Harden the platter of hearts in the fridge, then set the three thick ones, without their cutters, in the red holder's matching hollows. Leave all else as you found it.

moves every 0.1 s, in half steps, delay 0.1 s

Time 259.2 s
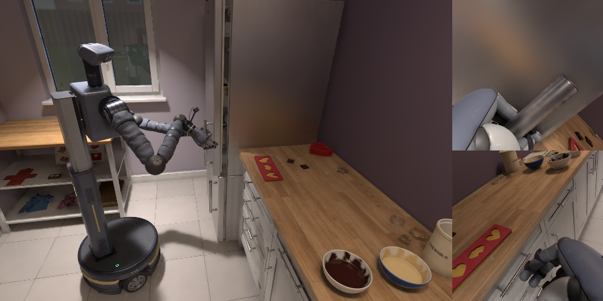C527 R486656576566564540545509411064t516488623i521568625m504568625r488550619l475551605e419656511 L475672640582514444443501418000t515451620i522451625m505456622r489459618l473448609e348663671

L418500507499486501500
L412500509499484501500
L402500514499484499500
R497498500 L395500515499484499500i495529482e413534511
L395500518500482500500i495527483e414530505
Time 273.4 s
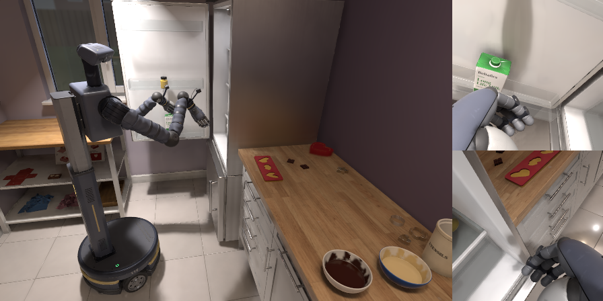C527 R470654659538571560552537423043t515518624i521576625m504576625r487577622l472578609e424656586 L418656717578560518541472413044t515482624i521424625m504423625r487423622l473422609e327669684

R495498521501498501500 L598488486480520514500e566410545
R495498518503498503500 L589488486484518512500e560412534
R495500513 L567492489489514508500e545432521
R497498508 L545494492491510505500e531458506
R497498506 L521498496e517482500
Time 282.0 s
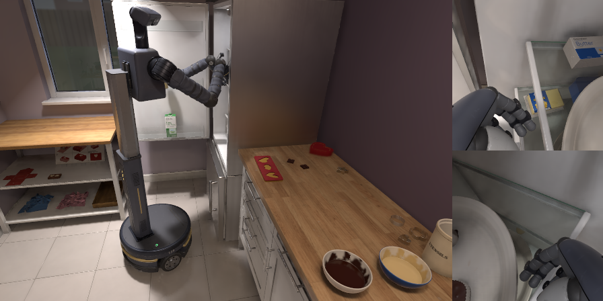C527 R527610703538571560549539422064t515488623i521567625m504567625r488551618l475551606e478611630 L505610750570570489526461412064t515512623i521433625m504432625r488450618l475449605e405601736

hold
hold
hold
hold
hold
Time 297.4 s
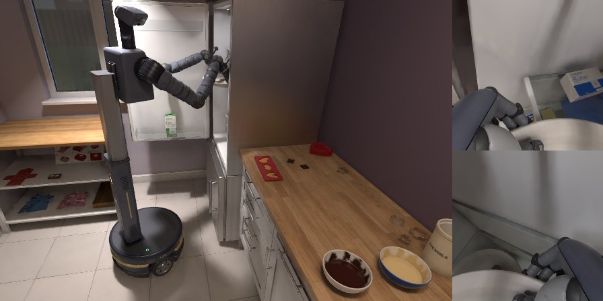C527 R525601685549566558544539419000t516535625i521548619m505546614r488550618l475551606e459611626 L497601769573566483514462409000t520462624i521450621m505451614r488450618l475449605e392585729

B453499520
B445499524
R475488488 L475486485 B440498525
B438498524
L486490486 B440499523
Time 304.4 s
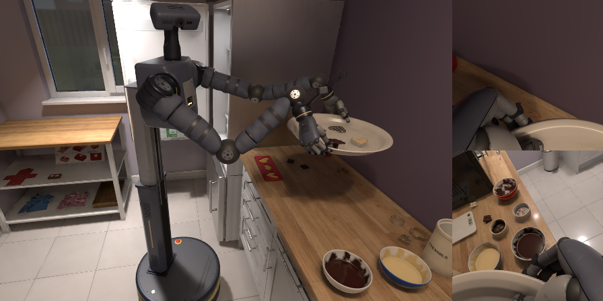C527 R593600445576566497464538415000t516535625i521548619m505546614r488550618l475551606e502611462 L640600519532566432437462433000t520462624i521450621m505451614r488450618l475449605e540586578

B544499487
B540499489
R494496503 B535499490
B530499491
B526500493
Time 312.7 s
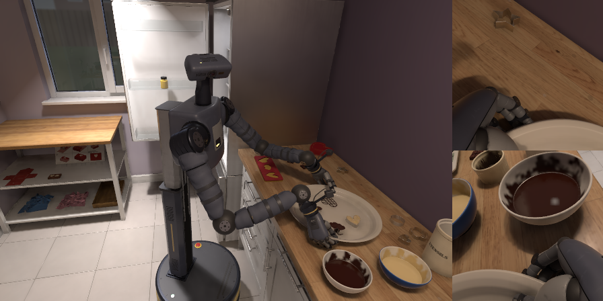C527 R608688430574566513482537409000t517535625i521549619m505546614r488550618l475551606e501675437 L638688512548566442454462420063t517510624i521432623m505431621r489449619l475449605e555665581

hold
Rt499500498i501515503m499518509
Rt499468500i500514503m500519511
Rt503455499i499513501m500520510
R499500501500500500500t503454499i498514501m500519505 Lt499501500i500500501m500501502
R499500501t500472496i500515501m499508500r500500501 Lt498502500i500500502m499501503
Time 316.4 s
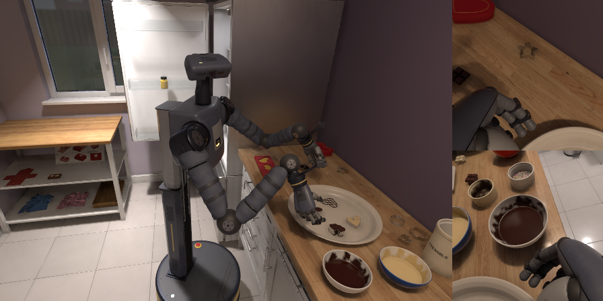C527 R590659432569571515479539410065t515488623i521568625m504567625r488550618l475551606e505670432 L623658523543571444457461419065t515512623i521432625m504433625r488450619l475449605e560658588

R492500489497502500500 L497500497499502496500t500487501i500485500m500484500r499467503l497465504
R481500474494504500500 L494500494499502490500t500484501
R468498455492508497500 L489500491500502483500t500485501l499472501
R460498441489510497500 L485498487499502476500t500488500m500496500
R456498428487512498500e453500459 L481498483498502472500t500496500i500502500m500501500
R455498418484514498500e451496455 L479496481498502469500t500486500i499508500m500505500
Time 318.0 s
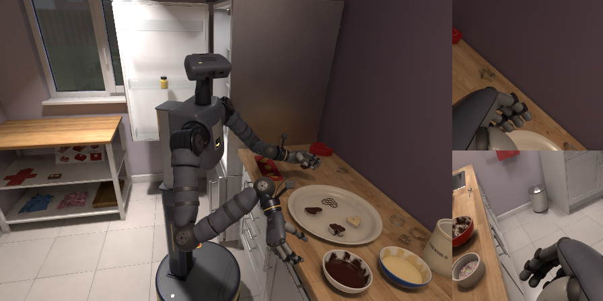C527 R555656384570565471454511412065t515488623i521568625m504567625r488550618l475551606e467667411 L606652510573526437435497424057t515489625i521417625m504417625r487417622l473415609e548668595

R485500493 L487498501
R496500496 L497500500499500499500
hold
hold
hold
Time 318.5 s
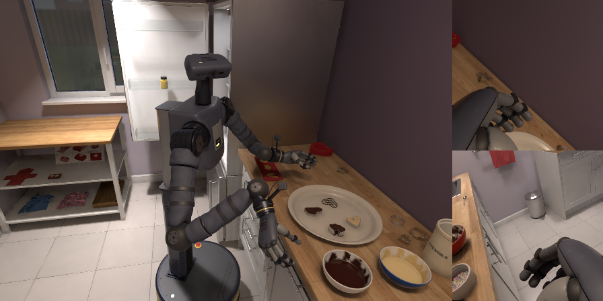C527 R550656382570564467451508413065t515488623i521568625m504567625r488550618l475551606e463667410 L603651511574521436435500424057t515489625i521417625m504417625r487417622l473415609e546670596

hold
L503500500
L503502500
hold
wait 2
B498500500
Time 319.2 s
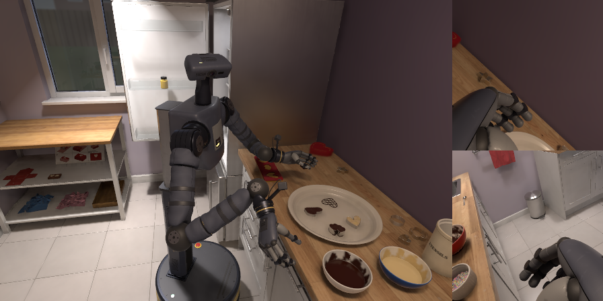C527 R550656382570564467451508413065t515488623i521568625m504567625r488550618l475551606e463667410 L603651511574521436435500424057t515489625i521417625m504417625r487417622l473415609e546670596

B493500497
B484500493
L496496501 B475500488
B467500484
B460501481
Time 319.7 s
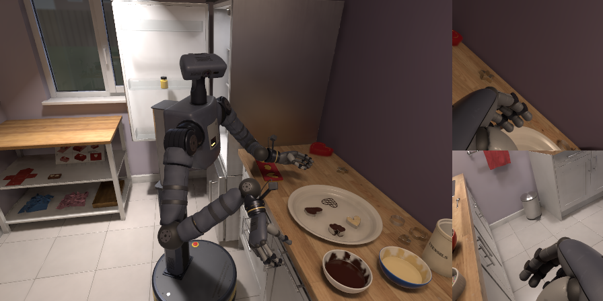C527 R540656382569564466449508414065t515488623i521568625m504567625r488550618l475551606e455667412 L596651510573521435433500425057t515489625i521417625m504417625r487417622l473415609e541670596

B453501478
R497500500 B447501476
R496498501 L497498500 B441501474
Le507496502 B437502470
B433502469
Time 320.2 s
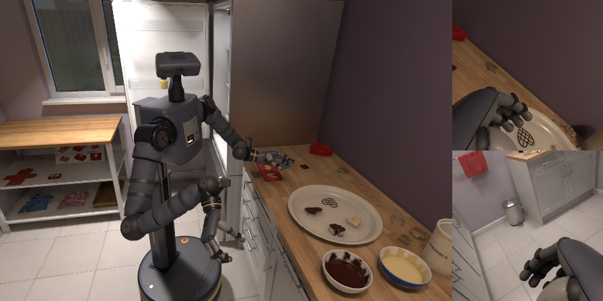C527 R501656385566564460442508419065t515488623i521568625m504567625r488550618l475551606e421667422 L568651507567521429427500432057t515489625i521417625m504417625r487417622l473415609e522670598

B430502469
B429502469
B428502467
B428502467
B430502468
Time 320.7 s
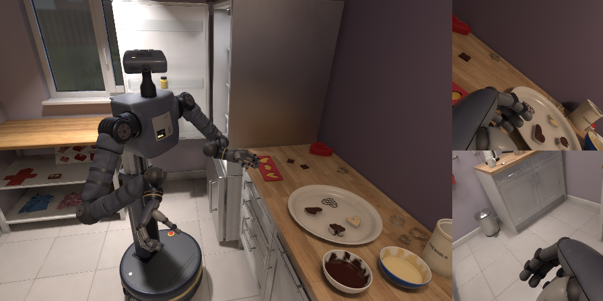C527 R448656395560564452433508426065t515488623i521568625m504567625r488550618l475551606e374667440 L529651508558521421419500441057t515489625i521417625m504417625r487417622l473415609e496669603

B433502469
B436502471
L503502500 B440502473
B445502476
B452501479
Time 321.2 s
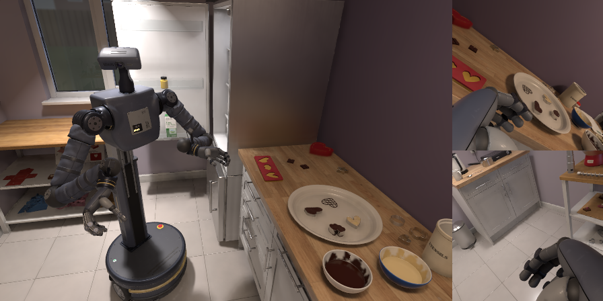C527 R400655409555564446425508435065t515488623i521568625m504567625r488550618l475551606e331667463 L494651512549521415413500450057t515489625i521417625m504417625r487417622l473415609e472669611

B459501482
L506502500 B466501485
R506502497 B473501488
B481501493
B490501497
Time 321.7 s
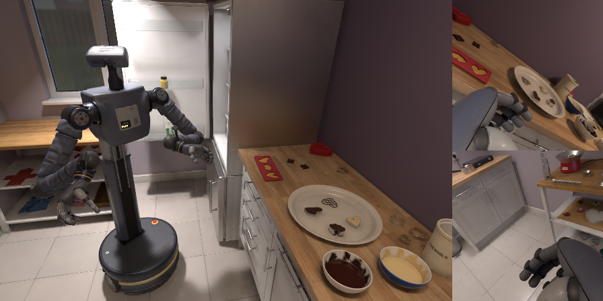C527 R376655419551564442421508439065t515488623i521568625m504567625r488550618l475551606e308667479 L475651517543521412410500456057t515489625i521417625m504417625r487417622l473415609e457669617

B497501501
B500501506
B498501513
B496500521
B494500530
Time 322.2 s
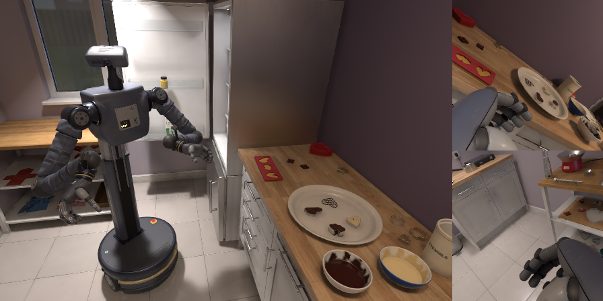C527 R379656420552564444423508437065t515488623i521568625m504567625r488550618l475551606e307667480 L476651520545521413411500454057t515489625i521417625m504417625r487417622l473415609e455669620

R500498506 L498498504 B493500538
B492500544
R503500500 L501502501 B491500551
B490500557
R500498500 B489500563
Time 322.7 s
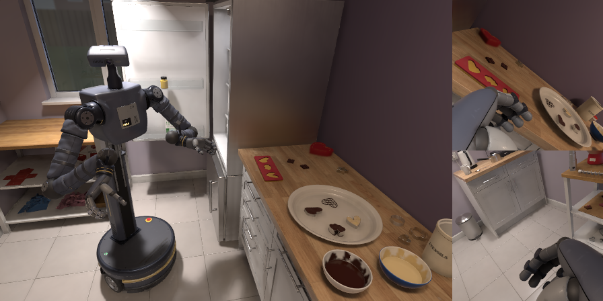C527 R401656429561564453433508426065t515488623i521568625m504567625r488550618l475551606e320667477 L481651543558521421420500440057t515489625i521417625m504417625r487417622l473415609e446669637

L500498503 B488500568
R501500501 B487500573
B486499578
L499500501 B486499582
B485499585
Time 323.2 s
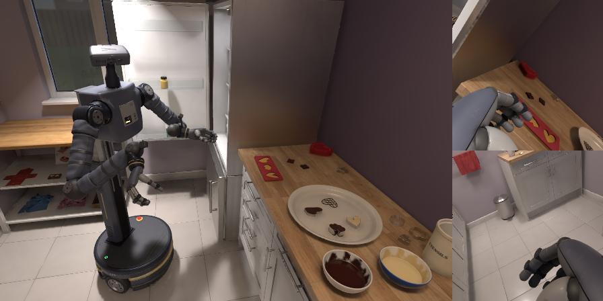C527 R437656454572564472457508410065t515488623i521568625m504567625r488550618l475551606e348668477 L481651586578521441440500420057t515489625i521417625m504417625r487417622l473415609e419669668

B484499586
B484499588
R499498501 B484499589
B484499589
B485499588
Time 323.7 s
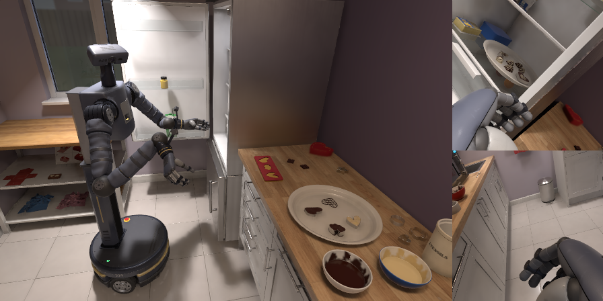C527 R464656487577564493484508402065t515488623i521568625m504567625r488550618l475551606e370668483 L469651626591521465465500406057t515489625i521417625m504417625r487417622l473415609e391669685

B485499586
B485499584
B485499581
R499500499 B486499578
B487499573
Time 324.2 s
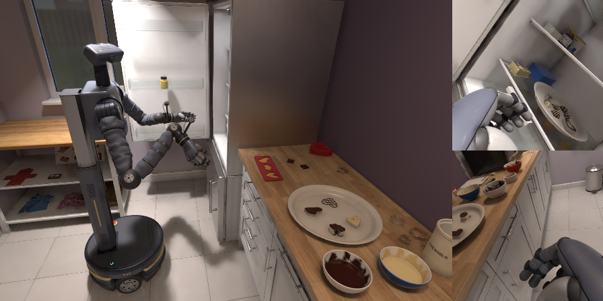C527 R482655529575564516514508401065t515488623i521568625m504567625r488550618l475551606e393668497 L445651663598521494494500400057t515489625i521417625m504417625r487417622l473415609e352669696

B488499568
B489499562
R500500497 L501500499 B490499555
B491499549
B492500542
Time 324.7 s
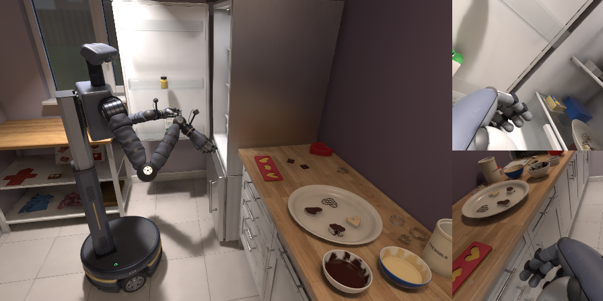C527 R487656564570564533536508407065t515488623i521568625m504567625r488550618l475551606e408668513 L420651686596521517517500402057t515489625i521417625m504417625r487417622l473415609e321669697

B493500535
R500500497 L501500499 B495500527
B496500520
B498500512
R500500497 L501500499
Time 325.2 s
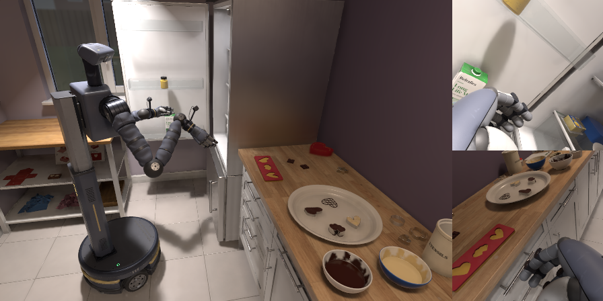C527 R486656580565564541546508412065t515488623i521568625m504567625r488550618l475551606e414667523 L406651694594521528528500404057t515489625i521417625m504417625r487417622l473415609e304669693

hold
hold
hold
hold
hold
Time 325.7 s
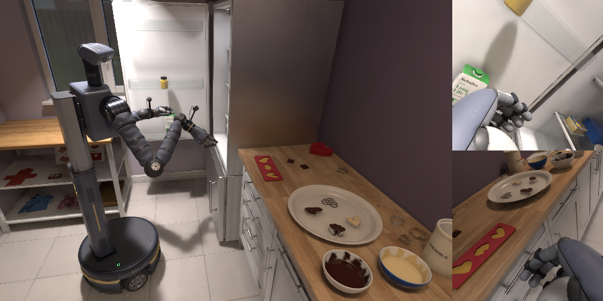C527 R486656580565564541546508412065t515488623i521568625m504567625r488550618l475551606e414667522 L406651694594521528528500404057t515489625i521417625m504417625r487417622l473415609e304669693

hold
L486502508500496500500
L468506519499492499500
L447510534496486498500e451514486
L430512545494482497500e435516482
L417516552494478497500e423518474
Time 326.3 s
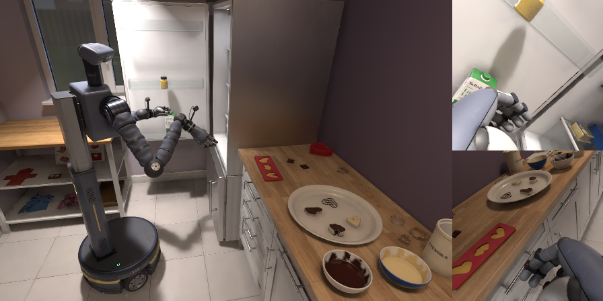C527 R486656580565564541546508412065t515488623i521568625m504567625r488550618l475551606e414667522 L398653700592521534535497407057t515489625i521417625m504417625r487417622l473415609e295671691

L411518555496476496500e419516467
L410518556496476496500e419514464
L408518558494476497500e422510462
L410518556494476497500e426508457
L410516556494476497500e429510443
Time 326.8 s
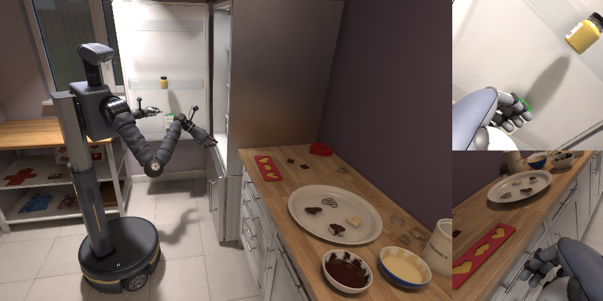C527 R486656580565564541546508412065t515488623i521568625m504567625r488550618l475551606e414668522 L377657714584520550552492415057t515489625i521417625m504417625r487417622l473415609e277674684

L407514553496480496500e431510431
L404514548497482497500e431508419
L399510542501484499500e433504412
L396506539504486499500e435498407
L395504535504490499500e438490401
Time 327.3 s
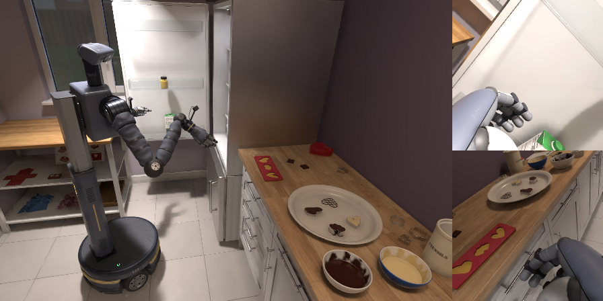C527 R486656580565564541546508412065t515488623i521568625m504567625r488550618l475551606e414667522 L351661728575520563565489425057t515489625i521417625m504417625r487417622l473415609e258675666

L393502530507494499500e447486393
L392502529508494500500e458484390
L391500527508494500500e475486393
L392500526508494500500e489488399
L392502526508494500500e493486418
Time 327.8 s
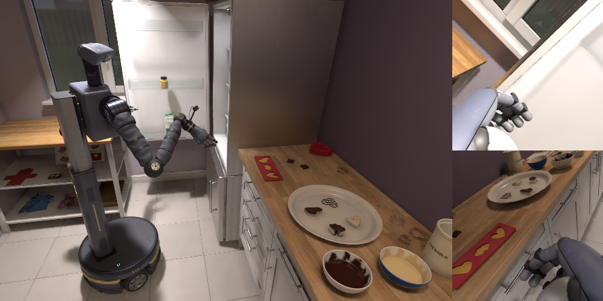C527 R486655580565564541546508412065t515488623i521568625m504567625r488550618l475551606e414667522 L319661737571515568570493429057t515489625i521417625m504417625r487417622l473415609e244670633

L391500527508496500500e496484435
L392500529508496500500e491482453
L396500536507498499500e486482477
L403500549506502500500e477480505
L418496570504508502500e464474543
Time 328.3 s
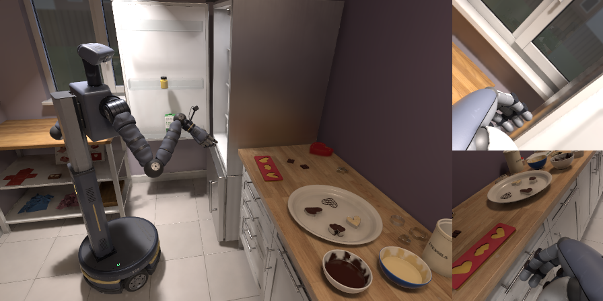C527 R486656580565564541546508412065t515488623i521568625m504567625r488550618l475551606e414668522 L293661744570511571571498430057t515489625i521417625m504417625r487417622l473415609e241666623

L437494591503514503500
L460492605501520501500
L474492611499524501500
L481492613497526503500
L484492613497526503500
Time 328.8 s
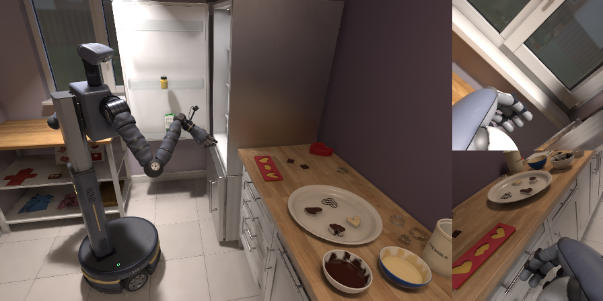C527 R486655580565564541547508412065t515488623i521568625m504567625r488550618l475551606e414667522 L278659768580510559560500420057t515489625i521417625m504417625r487417622l473415609e229654645

L486492607497524503500
L490494596497522503500
L491496572498516504500
L493496548498510504500e517478556
L495498524e511494526
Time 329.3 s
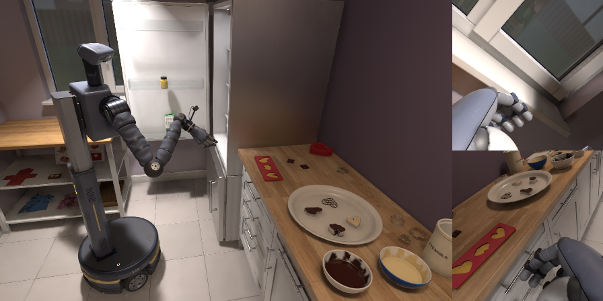C527 R486656580565564541547508412065t515488623i521568625m504567625r488550618l475551606e414667522 L275658793591513540541500409057t515489625i521417625m504417625r487417622l473415609e228637675

Le504498507
hold
L499500499
L500502500500500500500i500501500r500502500l500502500
L507510502500506500500t500492499i500505500m500502500
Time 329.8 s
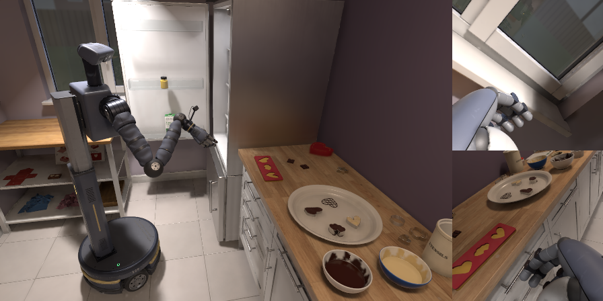C527 R486655580565564541546508412065t515488623i521568625m504567625r488550618l475551606e414667522 L274657796591514539539500408057t515489625i521417625m504417625r487417622l473415609e229636679

L516522502500512500500t500498500i500503500m500503500r500502500l500502500
L525540506500522500500t501488499i500506500m500504500
L535550508500526500500t500502500i500499500m500501500
L546542511500522500500
L552530511500514500500
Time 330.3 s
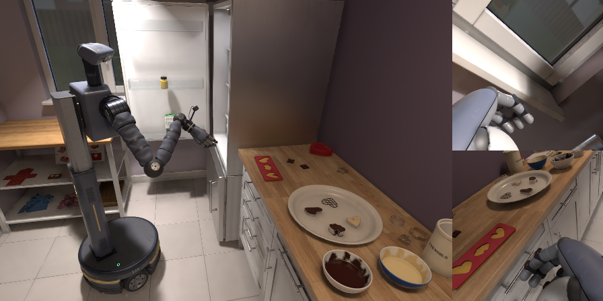C527 R486656580565564541546508412065t515488623i521568625m504567625r488550618l475551606e414667522 L280665797596514525526500403045t516481624i521422625m504420625r487419622l473417609e235638686

L554516510
L551508507
L548506507
L549508508
L549508508
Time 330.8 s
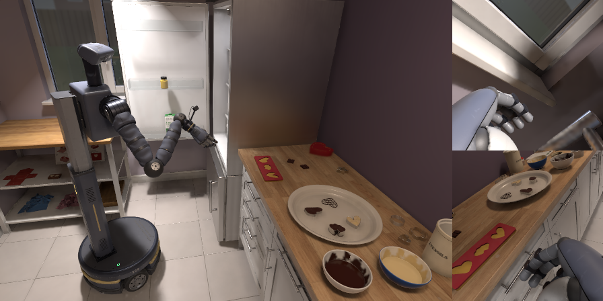C527 R486656580565564541546508412065t515488623i521568625m504567625r488550618l475551606e414667522 L294670799597514519520500402052t515486624i521420625m504420625r487419622l473417609e242641691

L548508509
L544506508
L537504506
L521502502
hold
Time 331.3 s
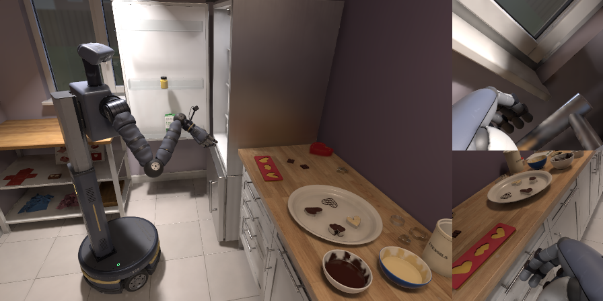C527 R486656580565564541546508412065t515488623i521568625m504567625r488550618l475551606e414667522 L306672802597514519520500402052t515486624i521420625m504420625r487419622l473417609e247644694

hold
hold
L500500500
hold
Lt500495500i500505500m500505500r500505500l500504500
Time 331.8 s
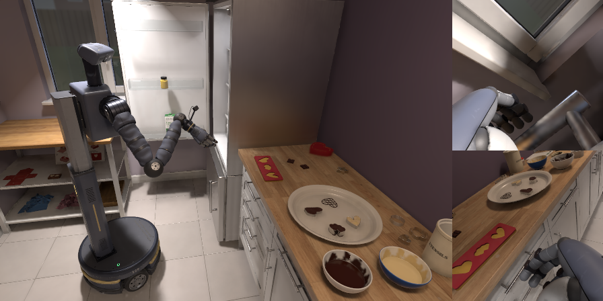C527 R486655580565564541546508412065t515488623i521568625m504567625r488550618l475551606e414667522 L306672802597514520520500402052t515486624i521420625m504420625r487419622l473417609e247644695

hold
Li500505500m500505500r500505500l500504500
Lt500496500i500504500m500505500r500505500l500504500
Li500504500m500505500r500506500l500504500
Lt500497500i500504500m500505500r500506500l500504500
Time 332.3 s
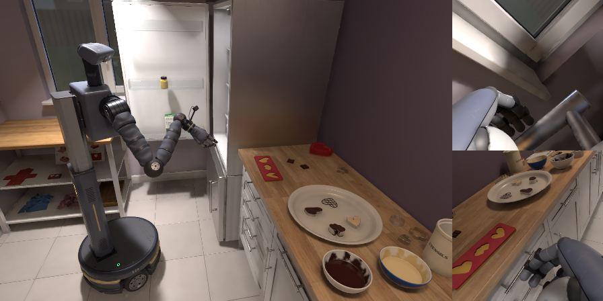C527 R486656580565564541546508412065t515488623i521568625m504567625r488550618l475551606e414667522 L307672802597514520520500402041t515481624i521425625m504426625r488425622l473422609e247645695

Lt500496500i500504500m500505500r500506500l500504500
Li500504500m500505500r500506500l500504500
Lt500496500i500504500m500505500r500506500l500505500
Lt500496500i500504500m500505500r500506500l500504500
Lt500496500i500504500m500505500r500506500l500505500
